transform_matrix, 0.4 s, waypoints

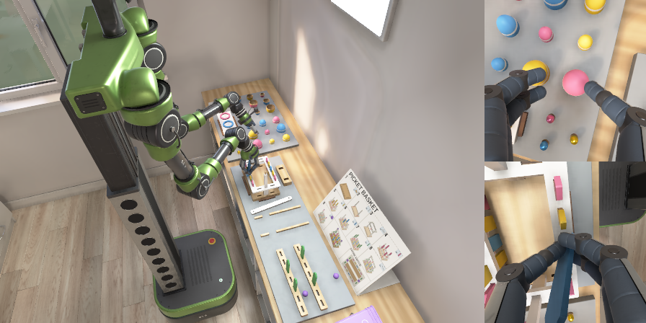R 417 80 887, -11 -12 -99, -99 2 11, 0, tips 0 -8 145, 12 1 144, -12 6 146. L 530 367 904, 45 18 -88, 16 -98 -12, 43, tips 0 31 145, 12 -30 146, -12 -29 146. Base. Camera 178 -983 2070, 13 69 -71, 96 -26 -7
right matrix: -0.009 -0.994 -0.110 0.417 -0.993 0.022 -0.117 0.080 0.119 0.109 -0.987 0.887; gripper: 0.000; thumb: 0.000 -0.008 0.145; index: 0.012 0.001 0.144; middle: -0.012 0.006 0.146
left matrix: 0.880 0.157 0.448 0.530 0.082 -0.980 0.182 0.367 0.468 -0.124 -0.875 0.904; gripper: 0.043; thumb: 0.000 0.031 0.145; index: 0.012 -0.030 0.146; middle: -0.012 -0.029 0.146
base: 0.000 0.000 0.000

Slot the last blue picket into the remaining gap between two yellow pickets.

right matrix: -0.022 -0.994 -0.107 0.416 -0.993 0.034 -0.116 0.073 0.119 0.104 -0.987 0.928; thumb: 0.000 -0.002 0.142; index: 0.012 -0.002 0.143; middle: -0.012 -0.003 0.142
left matrix: 0.880 0.157 0.448 0.530 0.081 -0.980 0.183 0.367 0.468 -0.125 -0.875 0.904; gripper: 0.044
